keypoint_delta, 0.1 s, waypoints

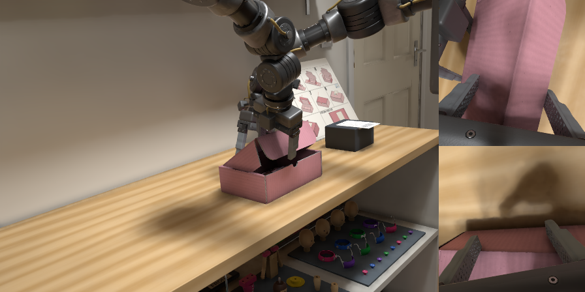R 56 324 1106, -29 95 -15, 66 31 69, 88. L 116 268 991, -2 90 44, 65 34 -67, 86. Base. Camera 384, -2 25 97, 100 9 0

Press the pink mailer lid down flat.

R500503498501499497501499497 L484511517513497487513518483 B500500500
